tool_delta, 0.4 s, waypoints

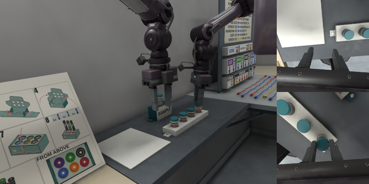R 239 254 803, -11 99 0, -6 0 100, 30. L 60 193 601, 0 100 0, 82 0 57, 45. Base. Camera 324, -2 23 97, 100 9 0

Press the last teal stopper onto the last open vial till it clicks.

R500496501500500499491 L482430499500499496500 B500500500
